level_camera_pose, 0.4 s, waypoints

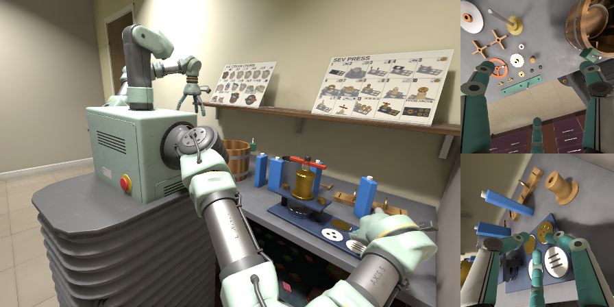R 399 346 488, 42 46 78, -22 89 -41, 30, tips 0 -24 147, 19 11 147, -19 11 146. L -200 118 1158, 0 100 0, 80 0 -60, 142, tips 0 82 147, 71 -41 147, -71 -41 147. Base. Camera 1213, 1 28 96, 100 -4 0
R600587372542546578478589459030t500500500i500500500m500500500 L450529539500600500580500440142t500500500i500500500m500500500 B500500500

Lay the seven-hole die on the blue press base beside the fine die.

R602586377533581549445558441049t500491500i509504500m492505500 L450530540
